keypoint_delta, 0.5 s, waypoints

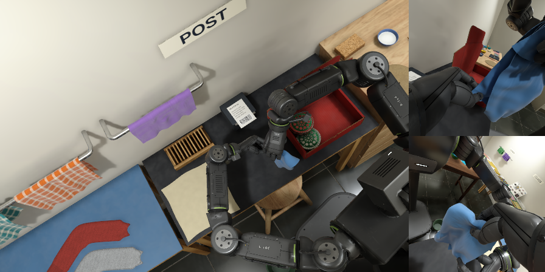R 19 1194 376, 1 100 1, -33 1 -95, 1, tips 16 38 101, 17 53 105, 4 51 104, -11 47 102, -24 49 92. L -18 1305 418, 81 50 -30, -34 0 -94, 0, tips 13 -38 102, 18 -46 105, 3 -44 104, -11 -41 103, -23 -42 92. Base. Camera 1502, -18 92 35, 98 19 0

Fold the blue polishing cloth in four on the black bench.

R502497501508499524492500476t496481503i500506500m500508501r500512500l500513500 L498500500t502485493i499512495m501503499r500500500l500500500 B500500500
